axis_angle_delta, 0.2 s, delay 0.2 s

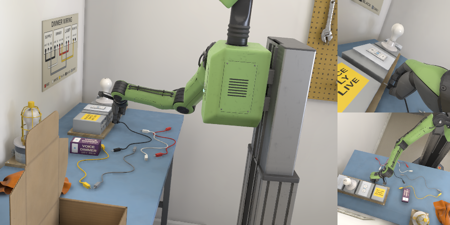R 466 -610 45, 10 -13 -99, -7 -99 12, 6, tips 14 36 124, 23 58 125, 5 58 125, -10 44 55. Base. Camera 263 1314 701, -2 -95 -30, -100 -1 9

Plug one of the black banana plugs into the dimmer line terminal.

position: 1.1 -0.1 0.0; rotation: 0.96 -0.29 0.01 1.3; gripper: 0.0; thumb: 0.3 2.6 -1.1; index: -0.2 -1.3 -0.5; middle: 0.0 -1.3 -0.6; ring: 0.0 0.0 0.0
